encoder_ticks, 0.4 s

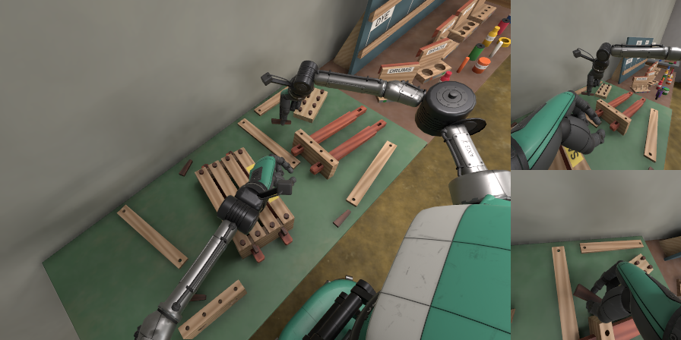R joints 110 46 -105 71 84 -68 73, 661 -298 110, -10 33 -94, 73 -62 -30, 5, tips 15 32 124, 17 60 126, 6 45 64, -10 41 57, -22 41 52. L joints 116 40 -102 115 91 -23 60, 450 -103 225, -25 -64 -73, -84 51 -16, 2, tips 16 -33 123, 16 -58 123, 6 -44 73, -10 -41 65, -21 -39 58. Torso joints 201. Base. Camera 230 175 828, 41 -32 -85, -68 -73 -6
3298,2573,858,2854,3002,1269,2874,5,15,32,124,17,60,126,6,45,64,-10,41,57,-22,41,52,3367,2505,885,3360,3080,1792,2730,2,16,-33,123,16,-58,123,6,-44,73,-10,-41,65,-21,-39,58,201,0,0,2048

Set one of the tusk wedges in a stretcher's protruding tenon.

3284,2657,937,2938,3150,1267,2745,0,16,41,122,18,50,123,6,45,63,-11,42,56,-22,42,51,3211,2625,1060,3366,3389,1676,2263,11,15,-29,125,14,-65,125,6,-44,74,-10,-41,66,-21,-39,59,201,0,0,2048
